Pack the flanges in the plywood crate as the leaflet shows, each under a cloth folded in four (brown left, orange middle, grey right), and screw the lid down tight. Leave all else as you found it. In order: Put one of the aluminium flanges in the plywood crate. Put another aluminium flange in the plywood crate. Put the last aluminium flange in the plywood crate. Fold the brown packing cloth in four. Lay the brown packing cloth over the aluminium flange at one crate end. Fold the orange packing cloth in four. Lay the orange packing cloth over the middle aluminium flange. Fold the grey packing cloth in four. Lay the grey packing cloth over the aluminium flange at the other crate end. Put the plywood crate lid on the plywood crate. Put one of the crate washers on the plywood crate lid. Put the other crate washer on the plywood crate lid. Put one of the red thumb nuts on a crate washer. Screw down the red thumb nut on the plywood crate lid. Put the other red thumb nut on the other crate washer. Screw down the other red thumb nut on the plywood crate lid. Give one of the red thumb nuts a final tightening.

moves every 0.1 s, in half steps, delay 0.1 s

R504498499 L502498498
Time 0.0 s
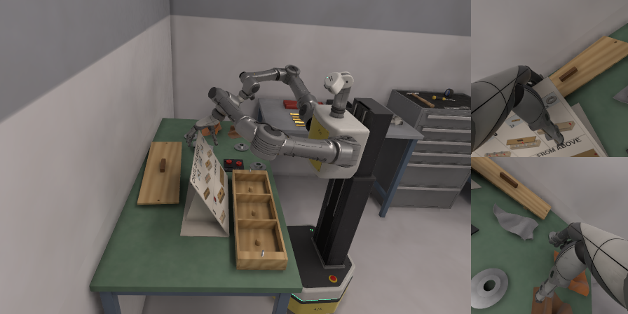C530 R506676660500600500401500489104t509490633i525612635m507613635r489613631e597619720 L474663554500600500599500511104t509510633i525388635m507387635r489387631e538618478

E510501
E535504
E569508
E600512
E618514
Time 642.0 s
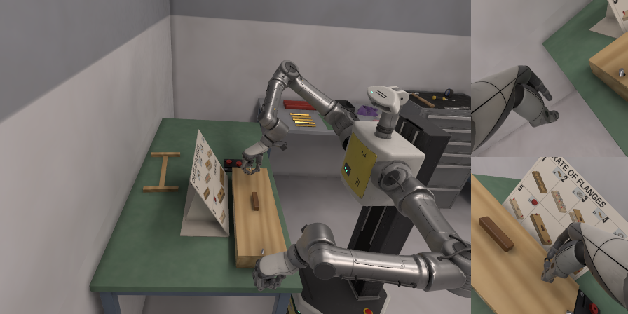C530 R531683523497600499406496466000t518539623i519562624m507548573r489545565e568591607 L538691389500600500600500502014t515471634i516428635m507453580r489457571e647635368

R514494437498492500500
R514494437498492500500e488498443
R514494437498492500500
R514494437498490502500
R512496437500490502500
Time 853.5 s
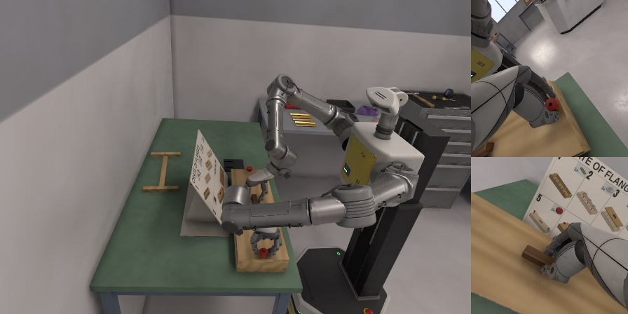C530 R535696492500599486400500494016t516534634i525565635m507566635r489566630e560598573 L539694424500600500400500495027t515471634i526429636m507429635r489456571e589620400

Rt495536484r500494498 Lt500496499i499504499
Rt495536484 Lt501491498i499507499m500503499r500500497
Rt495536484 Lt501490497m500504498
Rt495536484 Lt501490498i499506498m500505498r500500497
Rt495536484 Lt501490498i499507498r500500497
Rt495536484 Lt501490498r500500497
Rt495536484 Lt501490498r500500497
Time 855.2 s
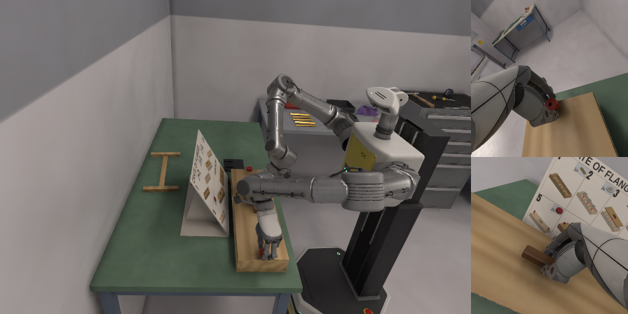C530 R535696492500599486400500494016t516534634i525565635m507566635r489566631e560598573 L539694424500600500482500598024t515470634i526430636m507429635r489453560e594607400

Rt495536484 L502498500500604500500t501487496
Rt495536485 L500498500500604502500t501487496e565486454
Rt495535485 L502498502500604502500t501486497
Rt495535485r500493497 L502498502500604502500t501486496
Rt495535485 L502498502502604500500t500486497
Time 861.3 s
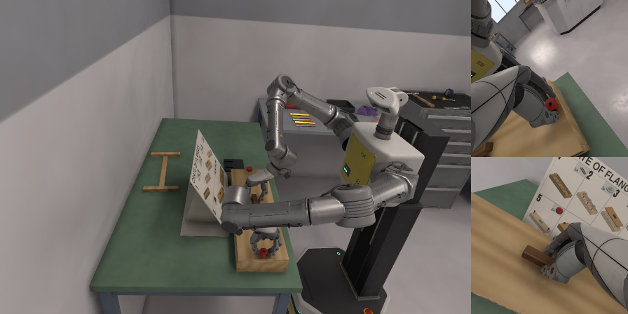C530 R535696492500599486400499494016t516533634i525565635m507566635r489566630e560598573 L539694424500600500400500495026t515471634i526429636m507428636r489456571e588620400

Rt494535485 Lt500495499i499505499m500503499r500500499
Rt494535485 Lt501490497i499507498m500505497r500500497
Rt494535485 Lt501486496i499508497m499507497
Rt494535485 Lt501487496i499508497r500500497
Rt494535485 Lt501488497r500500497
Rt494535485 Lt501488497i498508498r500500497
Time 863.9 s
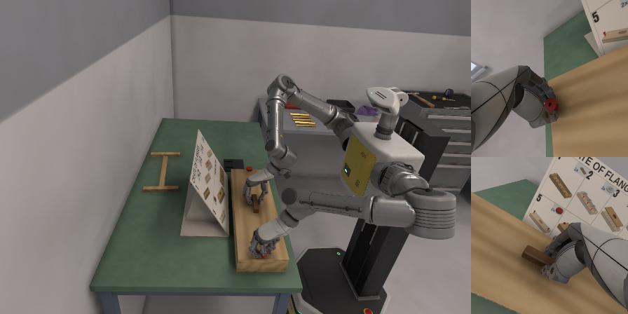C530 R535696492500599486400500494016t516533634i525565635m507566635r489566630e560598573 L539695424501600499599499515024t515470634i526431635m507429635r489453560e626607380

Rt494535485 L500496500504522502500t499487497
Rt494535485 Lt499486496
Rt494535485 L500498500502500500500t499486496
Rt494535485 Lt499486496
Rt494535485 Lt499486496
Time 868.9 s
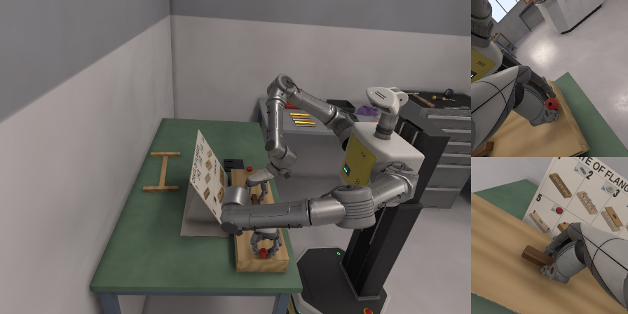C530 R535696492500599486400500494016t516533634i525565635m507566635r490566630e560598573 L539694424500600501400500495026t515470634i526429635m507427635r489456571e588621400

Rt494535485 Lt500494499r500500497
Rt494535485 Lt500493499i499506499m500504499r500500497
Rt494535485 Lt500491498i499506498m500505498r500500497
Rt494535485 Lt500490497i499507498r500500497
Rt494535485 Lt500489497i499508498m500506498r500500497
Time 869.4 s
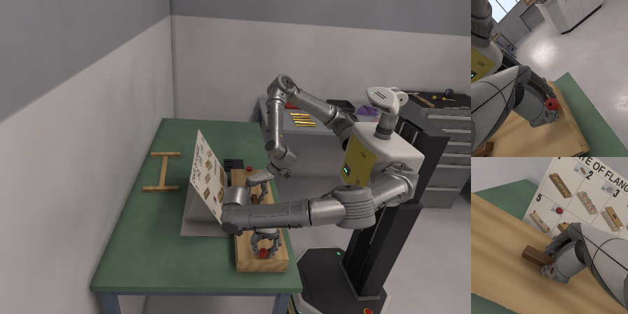C530 R535696492500599486400500494016t516533634i525565635m507566635r490566630e560598573 L539694424500600501400500495024t515470634i526430636m506428635r489456566e588621400

Rt494535485 L502498502500504500500t500488497r500499497
Rt494535485 L502498502500538500500t500488497r500499497
Rt494535485 L500498502500580502500t499493498i499506498m500504499r500499497e484476525
Rt494535485 L500498504498602502500t500492498r500499498
Rt494535485 L502498502498606500500t500490497i499507498m500505498
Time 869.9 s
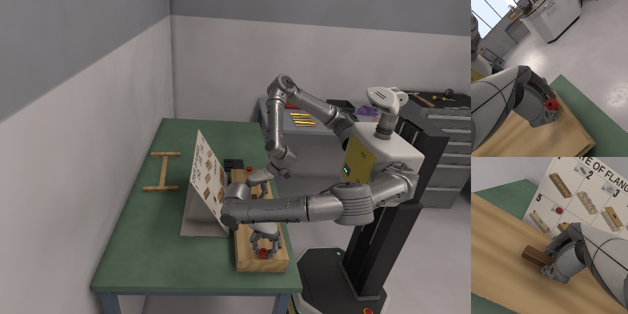C530 R535696492500599486400500494016t516533634i525565635m507566635r490566630e560598573 L539694424500600501406499533024t515469634i526431636m507428635r489455561e587616403

Rt494535485 L502498502498606500500t500489497r499498499
Rt494535485 L502498502500606500500t500488497m500506498e518464497
Rt494535485 L502498502500606500500t500488497i498507498
Rt494535485 L502498500498606500500t500488497
Rt494535485 L502498500498606502500t500488497
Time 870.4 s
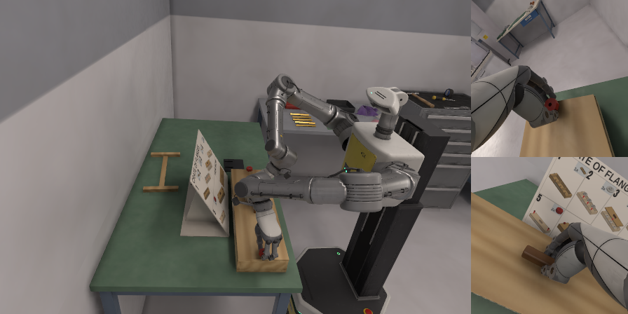C530 R535696492500599486400500494016t516533634i525565635m507566635r490566630e560598573 L539694424500600501475499597024t515470634i526431635m507429635r488453560e594607400

Rt494535485 L502498500500606502500t500487497m500505499
Rt494535485 L502498500500606500500t500487496e569486452
Rt494535485 L502498500500606500500t499487496
Rt494535485 L502498500500606502500t499487496m500504498
Rt494535485 L502498500502606502500t499487496e590510445
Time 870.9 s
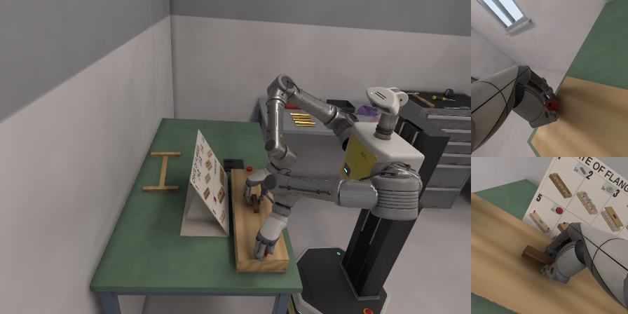C530 R535696492500599486400500494016t516533634i525565635m507566635r490566630e560598573 L539694424501600500567499575024t515470634i525432635m507430635r488453560e613605387

Rt494535485 L502498500502604502500t499487496
Rt494535485 L504498500502598500500t499486497
Rt494535485 L502496498502568502500t499487497
Rt494535485 Lt499488497
Rt494535485 L500498500502506502500t499487497
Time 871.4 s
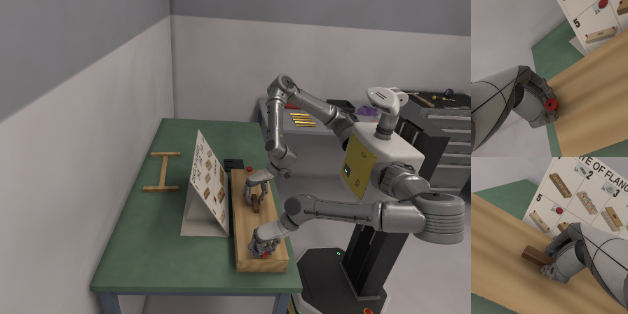C530 R535696492500599486400500494016t516533634i525565635m507566635r490566630e560598573 L539694424501600500600499506024t515470634i525431635m507429635r488453560e628608378

Rt494535485 Lt499487497
Rt494535485 L502498502500500500500t499487497m500504499
Rt494535485 Lt499487497
Rt494535485 Lt498487496
Rt494535485 Lt498487496
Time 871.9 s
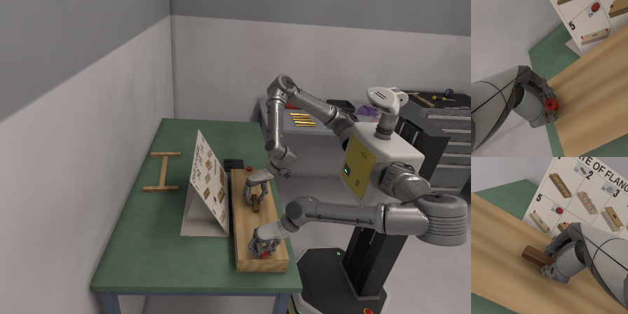C530 R535696492500599486400500494016t516533634i525565635m507566635r490566630e560598573 L539694424500600500600500505025t515471634i526431636m507429635r488453560e628608378

Rt494535485 Lt498487496
Rt494535485 Lt499492498i500504499m500503499
Rt494535485 Lt500499500i500501500m500501500
Rt494535485 Lt500501500i500499500m500499500
Rt494535485r499495498
Rt494535485 Lt500501500i500499500m500499500
Rt494535485 Li500499500m500499500
Rt494535485r500495498 Lt499504500i500496500m500496500
Rt494535485 Lt499505500i500492500m500494500r500502504
Rt494535485 Lr500501505
Rt494535485 Lt500502500i500496500m500498500r501501506
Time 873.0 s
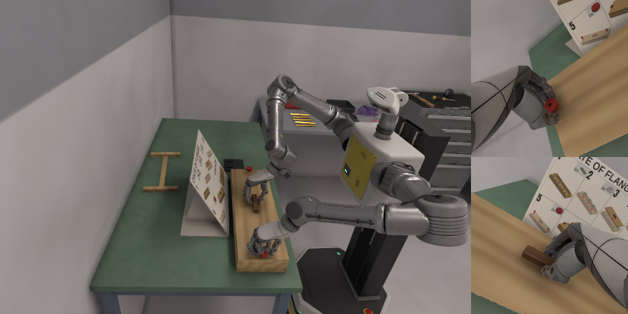C530 R535696492500599486400500494016t516533634i525565635m507566635r489566630e560598573 L539694424500600500600500505038t514476634i526423636m507422635r488455563e628608378

Rt494535485 Lr501501506
Rt494535485 Lr500501505
Rt494535485 L502500502500484500500r500502504e488504503
Rt494535485 L502500502500444500500e461504514
Rt494535485 L500498502498408500500
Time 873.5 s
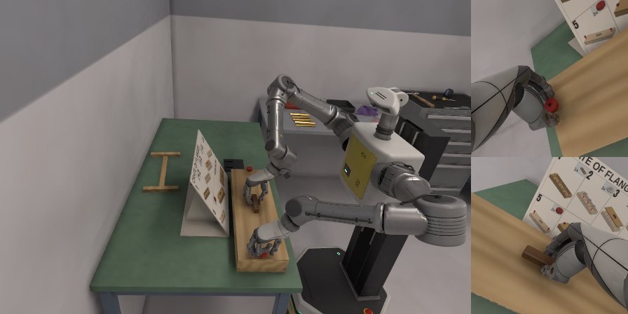C530 R535696492500599486400499494016t516534634i525565635m507566635r489566630e560598573 L539695424501600501597499523039t514477634i526422636m507422635r489457571e626609379

Rt494535485 L498496502498396500500r500500501
Rt494535485 L500496502498394500500
Rt494535485 L500498502496394500500e402496560
Rt494535485 L500500502496394500500
Rt494535485 L500498504496394498500e414502565
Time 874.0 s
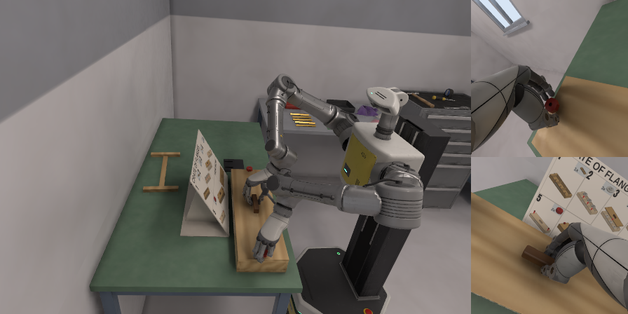C530 R535696492500599486400500494016t516533634i525565635m507566635r489566630e560598573 L539694424500600501535499594039t514477634i526422636m507422635r489457572e604608392

Rt494535485 L502498502496394498500
Rt494535485 L500498502496394498500
Rt494535484i497479491 L500500502498394498500e447528539
Rt494535484 L502500502500394500500e458524533
Rt494535485 L502498502500396500500e466516530
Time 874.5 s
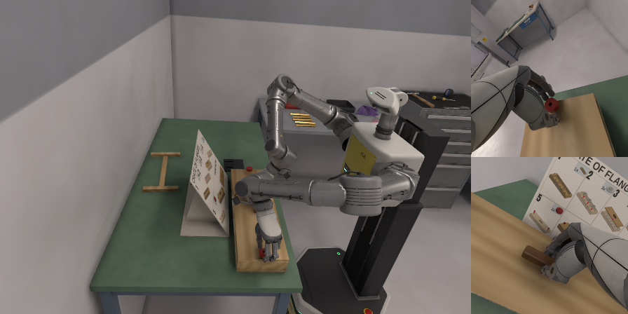C530 R535696492500599486400500494016t516533634i525565635m507566635r489566630e560598573 L539694424500600500442500581039t514477634i526422636m507422635r489457572e589612403

Rt494535485r500496499 L502498502500396498500e475518520
Rt494535485 L500498502500394500500
Rt494535485 L500500500500394500500
Rt494535485r500495498 L502500498500410500500
Rt494535485 L502500498502452500500
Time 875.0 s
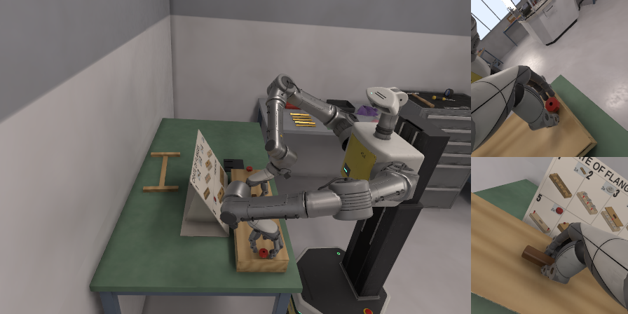C530 R535696492500599486400500494016t516533634i525565635m507566635r489566630e560598573 L539694424501600499400501501039t514477634i526422636m507422635r489457572e587619402

Rt494535485 L502500500502486502500
Rt494535485 L500498502e496498506
Rt494535485
Rt494535485
Rt494535485
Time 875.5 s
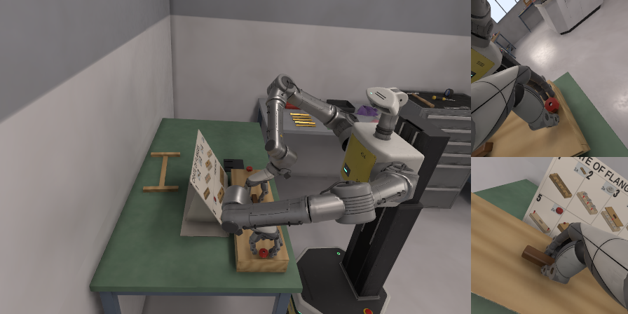C530 R535696492500599486400500494016t516533634i525565635m507566635r489566630e560598573 L539695424500600500400500495039t514477634i526422636m507422635r489457572e588618401

Rt494535485 Lt500498500i500503500m500503500
Rt494535485 Lt501496500i500506500m500505500
Rt494535485 Lt501496500
Rt494535485 Lt501496500i500506500m500505500
Rt494535485 Lt500497500i500506500m500505500
Rt494535485m499489495 Lt500497500i500506500m500505500
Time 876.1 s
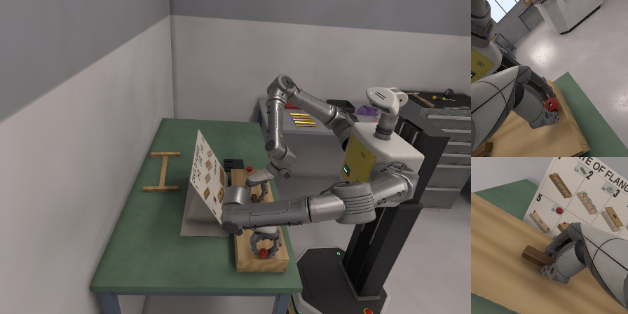C530 R535696492500599486400500494016t516533634i525565635m507566635r489566630e560598573 L539695424500600500400500495027t515472634i526429636m507428636r489457572e588618401

Rt494535485 Lt500497501i500500499m500499500
Rt494535485 Lt500498500i499503499m500502499
Rt494535485m500489496 Lt500493498i499506498m500505498r500500498
Rt494535485 Lt501488496i499509498m500508497r500500497
Rt494535485 Lt501487496i499509497m499508497r500500497
Rt494535485 Lt501487497i498509498m499508498r500500497
Rt494535485 Lt501487497r500500497
Rt494535485r500496499 Lt501487497m500508497r500500497
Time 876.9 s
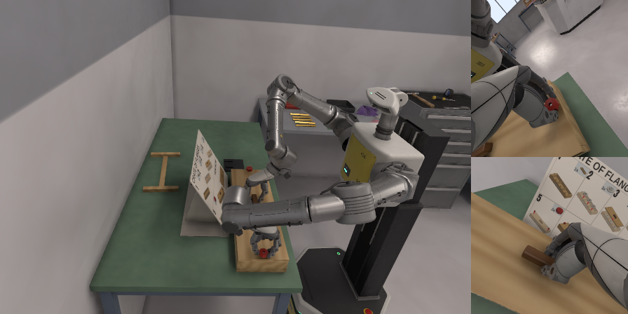C530 R535696492500599486400500494016t516533634i524565635m506566635r489566630e560598573 L539695424500600500400500495024t515470634i526431636m506430635r489457568e588618401

Rt494535485 Lt501487497m500508497r500500497
Rt494535485 L500498502500516500500t501487497r500499497
Rt494535485r500495498 L500498502500556500500t500487496r500499497
Rt494535485 L500500502500590500500t500487496r500499497
Rt494535485 L500498502500604500500t500487496r500499498
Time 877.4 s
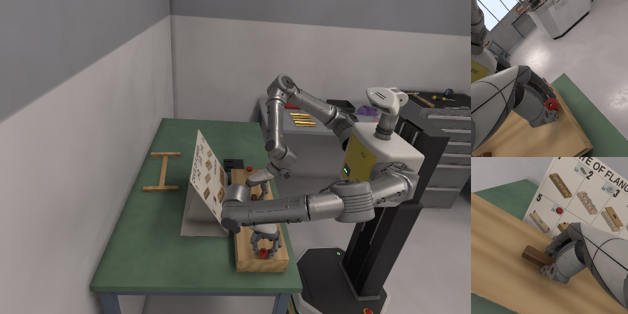C530 R535696492500599486400500494016t516533634i525565635m506566635r489566630e560598573 L539695424500600500402500522024t515470634i526431636m507430635r489456563e587616404

Rt494535485 L502498502498606502500t500487497r500499498e503464512
Rt494535485 L502498502498606502500t500487497r500498499
Rt494535485 L500498502500606500500t500487497
Rt494535485 L500498502500606500500t500486497m500507498e531466486
Rt494535485 L502498502498606500500t500486497
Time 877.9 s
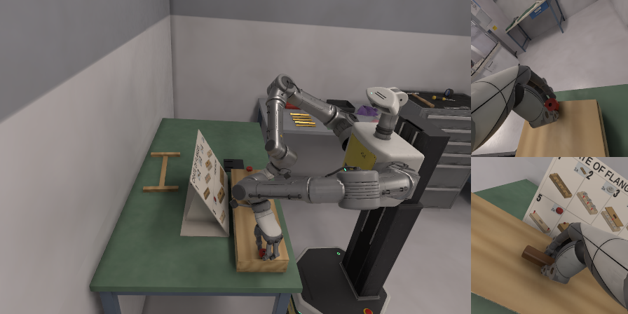C530 R535696492500599486400500494016t516533634i524565635m506566635r489566630e560598573 L539695424500600501464499593024t515471634i525432636m506430635r489453560e593606402

Rt494535485 L502498502498606500500t500486497
Rt494535485 L502498502500606500500t500486496
Rt494535485 L502498502500606500500t500486496e571492446
Rt494535485 L502498502500606500500t500486496
Rt494535485 L502498502502606500500t500486496
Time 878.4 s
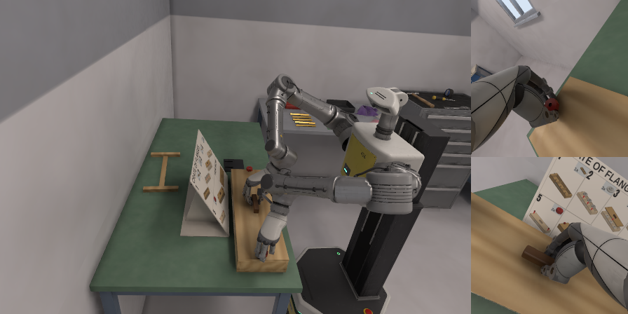C530 R535696492500599486400500494016t516533634i525565635m506566635r489566630e560598573 L539695424501600500558500582024t515471634i525432636m507430636r489453560e610603390

Rt494535485 L502498500502604502500t500486496e590512445
Rt494535485 L504498500502600502500t499486496
Rt494535485 L504498502502588502500t499486497
Rt494535485r500496499 L502498500502552502500t499487497i499508498m500507497
Rt494535485 L502498500502518502500t499487497
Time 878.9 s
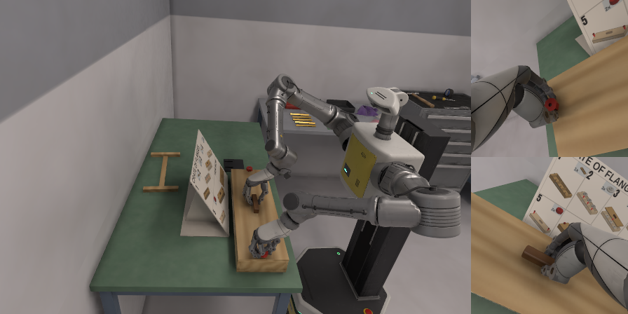C530 R535696492500599486400500494016t516533634i524565635m506566635r489566630e560598573 L539695424500600499600500509024t515471634i526432636m507430636r489453560e627606379

Rt494535485 Lt499486496
Rt494535485r500495498 Lt499486496
Rt494535485 L502498500t499490497i499505498m500505498
Rt494535485 Lt500497500i500502500m500502500
Rt494535485 Lt500501500i500499500m500499500
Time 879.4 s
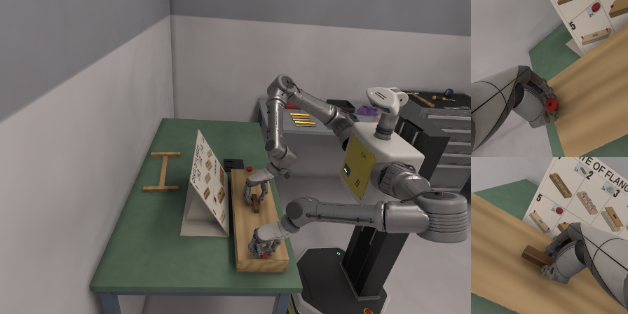C530 R535696492500599486400500494016t516533634i524565635m506566635r489566630e560598573 L539695424500600500600500505026t515472634i526430636m507429636r489453560e628607379

Rt494535485
Rt494535485 Lt500501500
Rt494535485 Lt500501500i500499500m500499500
Rt494535485 Lt499503500i500497500m500497500
Rt494535485 Lt499507499i499491499m500492499r500502503
Rt494535485 Lt499505500i499491499m500494500r500503507
Rt494535485 Lt500502500i500495500r500503507
Rt494535485 L502498502500490500500i500499500r500501506
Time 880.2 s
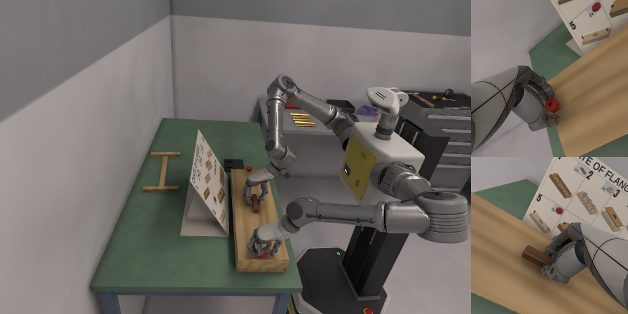C530 R535696492500599486400500494016t516533634i524565635m506566635r489566630e560598573 L539695424500600500600500505041t514478634i525421635m507421636r489456567e628607379

Rt494535485 L502498502500454498500r500500504e467502512
Rt494535485 L500498504500416498500t500499500r500500503
Rt494535485 L498498504498396500500
Rt494535485r500496499 L500498504498394502500
Rt494535485 L500498502496394500500e404492560
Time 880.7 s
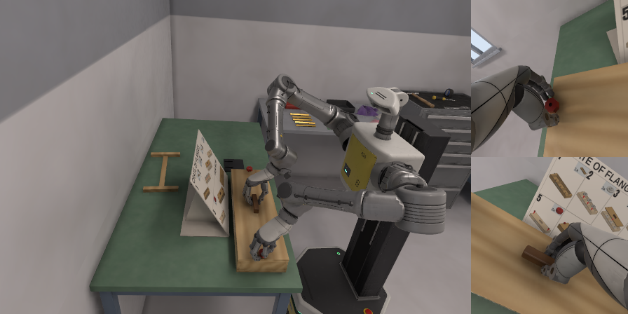C530 R535696492500599486400500494016t516533634i524565635m506566635r489566630e560598573 L539694424499600502572499570039t514477634i525422635m507421636r489457571e614605386

Rt494535485 L502500502496394498500
Rt494535485r500495498 L502500502498394498500e414502565
Rt494535485 L502500502498394498500
Rt494535485 L500498502498394498500e433518552
Rt494535485 L500500502498396498500
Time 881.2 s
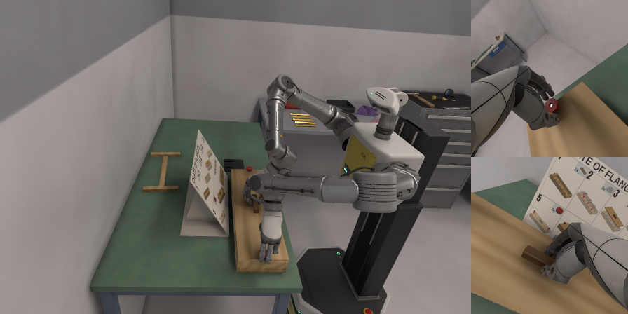C530 R535696492500599486400500494016t516533634i524565635m506566635r489566630e560598573 L539695424499600501481499598039t514477634i525422635m507421636r489457571e594607400

Rt494535485 L502500502498394498500
Rt494535485 L502500502500394498500
Rt494535485 L502500502500396500500
Rt494535485 L502500502500396500500e486536501
Rt494535485r500496499 L502500500502394500500
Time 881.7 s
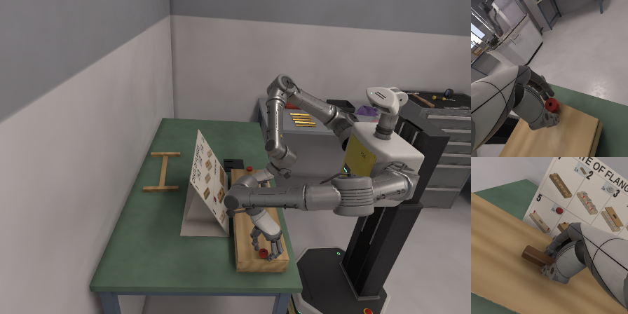C530 R535696492500599486400500494016t516533634i524565635m506566635r489566630e560598573 L539695424500600499408500540039t514477634i525422635m507421636r489457571e587616404

Rt494535485 L500498500502404500500
Rt494535485 L502498500502442500500
Rt494535485r500495498 L502500500502480500500
Rt494535485
R504508502t494535485 L500498502502500500500
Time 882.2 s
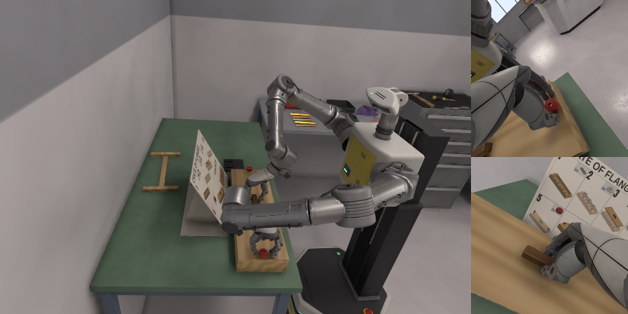C530 R535696492500599486400499494016t516533634i524565635m506566635r489566630e560598573 L539695424500600500400500495039t514477634i525422635m507421636r489457571e588620400

Rt494535485 L502498502
Rt494535485
Rt494535485 Lt500498500i500502500m500503499
Rt494535485 Lt501496500i500505500m500506499
Rt494535485
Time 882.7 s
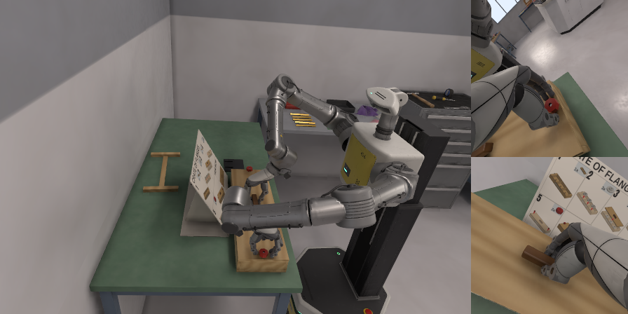C530 R535696492500599486400500494016t516533634i525565635m506566635r489566630e560598573 L539695424500600501400500495035t514475634i525424635m507424635r489457571e588620400

Rt494535485 Lt501496500i500505500m500504500
Rt494535485 Lt501497500i500505500m500504500
Rt494535485r500496499 Lt500497500i500505500m500504500
Rt494535485 Lt500501500i500505500m500504500
Rt494535485 Lt500499500i500501500m500501500
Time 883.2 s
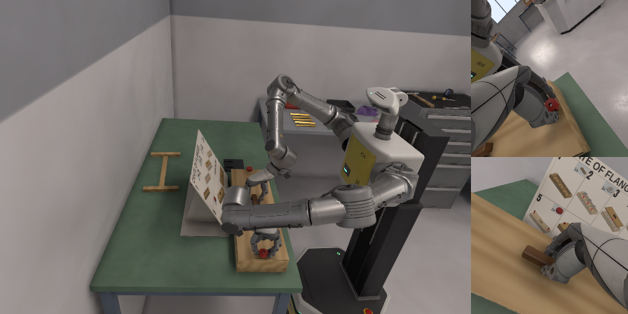C530 R535696492500599486400499494016t516533634i525565635m506566635r489566630e560598573 L539695424500600501400500495027t515473634i526430636m507429636r489457571e589620400

Rt494535485r500495498 Lt500493499i500502499m500502499r500500499
R504510500t494535485m499488495 Lt501487497i499504498m500504498r500500497
Rt494535485 Lt501485496i499506498m499506497
Rt494535485 Lt501487496r500500497
R504508502t494535485m500489495 Lt501487497i499507499m499508498r500500497
Rt494535485 Lt501487497i499507498r500500497
Rt494535485 Lt501487497r500500497
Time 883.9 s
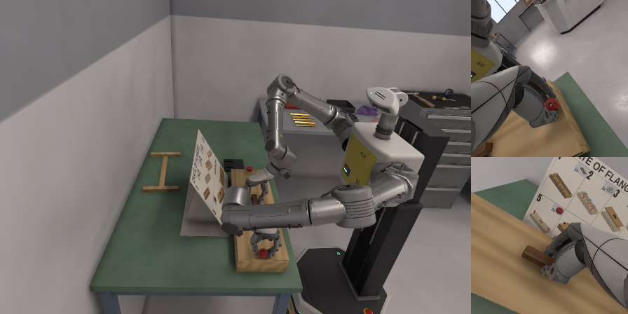C530 R535696492500599486400500494016t516533634i524565635m506566635r489566630e560598573 L539695424500600501400500495024t515470634i525431635m506430635r489457566e588620400

Rt494535485 Lt501486496r500499497
Rt494535485 Lt501486496m500507497r500499497
Rt494535485 Lt501486496r500499497
Rt494535485 L502498504t501486496r500499498
Rt494535485 Lt500486497
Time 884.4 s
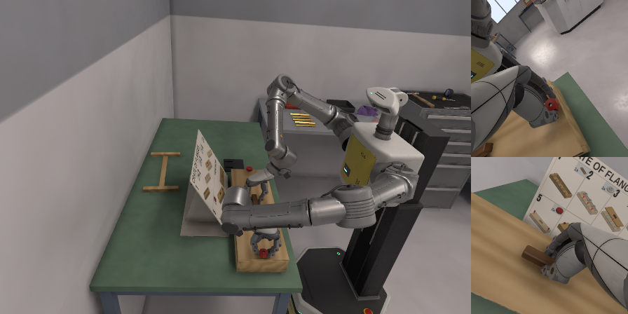C530 R535696492500599486400500494016t516533634i524565635m506566635r489566630e560598573 L539695424500600501400500495024t515470634i526431635m506430635r489455561e588620400

Rt494535485 Lt500486497r500498499
Rt494535485 Lt500486497
Rt494535485 Lt500486497
Rt494535485 L500498504500528500500t500486496
Rt494535485 L500498504500570500500t500486496
Rt494535485 L502498504500596500500t500486496e488470525
Rt494535485 L502498504500604500500t500487496
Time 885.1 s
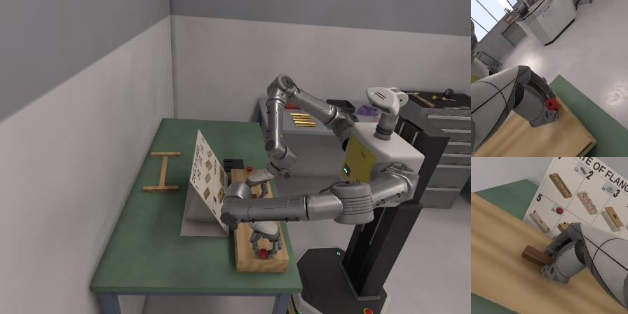C530 R535696492500599486400500494016t516533634i524565635m506566635r489566630e560598573 L539695424500600501407499537024t515470634i526431635m506430635r489453560e587616403

Rt494535485 L502498504498606502500t500487497
Rt494535485 L502498502498606502500t500487497
Rt494535485 L502498502498606500500t500487497
Rt494535485 L502498504500606500500t500486497e533468482
Rt494535485 L502498504500606500500t500486497
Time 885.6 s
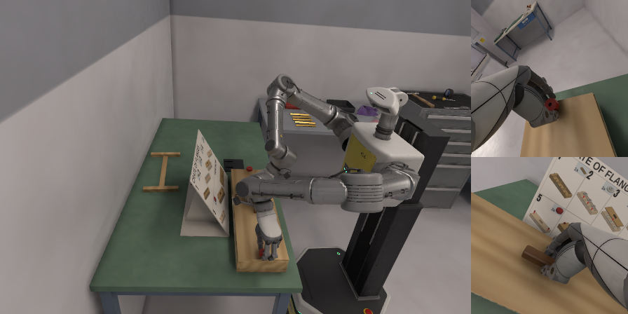C530 R535696492500599486400500494016t516533634i524565635m506566635r489566630e560598573 L539695424500600501479499598024t515470634i525431635m506430635r489453560e593607401

Rt494535485 L502498502500606502500t500487497
R504510500t494535485 L502498502500606502500t500487496
Rt494535485 L504498502500606502500t499487496e575492449
Rt494535485m499489496 L504498502500606502500t499487496
R504508502t494535485 L502498502500606502500t499487497
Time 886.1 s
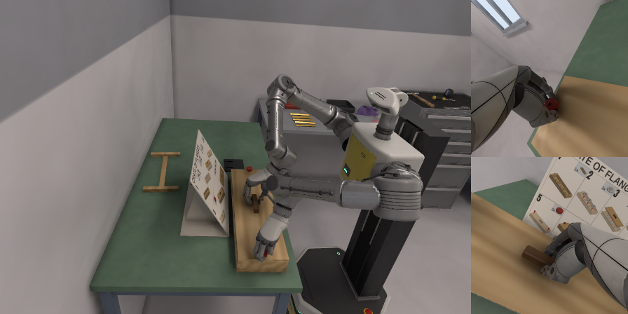C530 R535696492500599486400500494016t516533634i524565635m506566635r489566630e560598573 L539695424501600500570499572024t515470634i525431635m506430635r489453560e612604388

Rt494535485 L502498502502604502500t499487497
Rt494535485m500489496 L504498502502600500500t499487497e575518459
Rt494535485 L504498500502580502500t499487497
Rt494535485 L502496500502542504500t499487497
Rt494535485r500496499 Lt499487497
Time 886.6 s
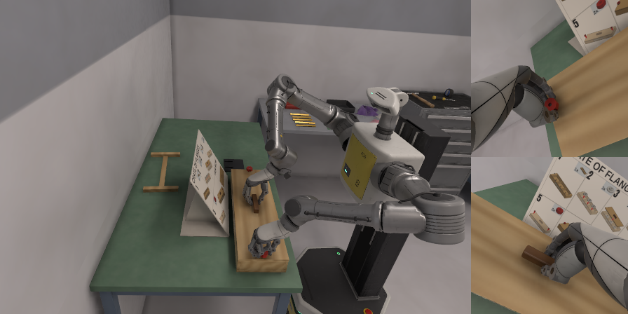C530 R535696492500599486400500494016t516533634i524565635m506566635r489566630e560598573 L539695424500600500600500505024t515470634i526431635m506430635r489453560e628608378

Rt494535485 Lt499487496
Rt494535485 Lt499487496
Rt494535485r500495498 Lt499487496
Rt494535485 Lt499489497i499505499m500506498
Rt494535485 Lt500496499i500502499m500502499
Rt494535485 Lt500501500i500499500m500499500
Rt494535485
Rt494535485 Lt500501500i500499500m500499500
Rt494535485 Li500499500m500499500
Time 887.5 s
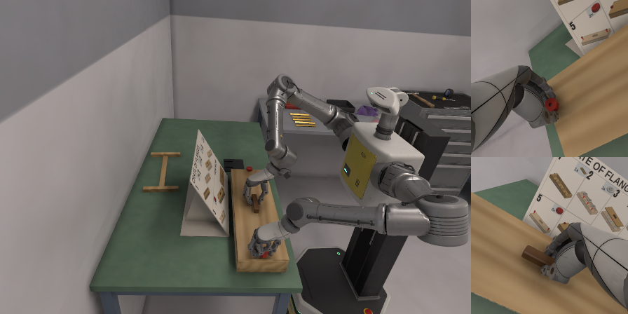C530 R535696492500599486400500494016t516533634i524565635m506566635r489566630e560598573 L539695424500600501600500505028t515472634i526429635m506428635r489453560e629608378

Rt494535485 Lt500502500i500497500m500498500
Rt494535485 Lt499506500i500494500m500495500r500501503
Rt494535485 Lm500495500r500502506
Rt494535485r500496499 Lt499503500i500496500r500503507
Rt494535485 L502500502500496500500r500502507
Rt494535485 L502500504500462498500r500501505e473502508
